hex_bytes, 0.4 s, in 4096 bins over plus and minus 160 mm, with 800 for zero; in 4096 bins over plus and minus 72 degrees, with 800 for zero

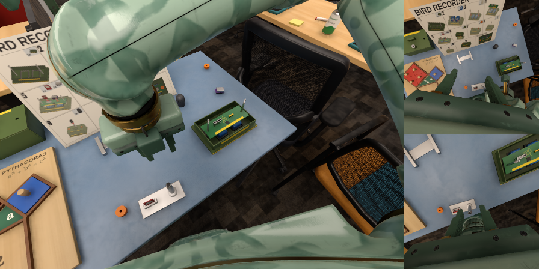R -85 297 153, 2 100 5, 91 -4 42, 37. L -240 60 208, -3 94 34, 100 0 9, 64. Base. Camera 468, 0 84 54, 100 0 0

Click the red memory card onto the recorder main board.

66847F9AB81E7AE785AA58126E66DA82480F7966B5800800800
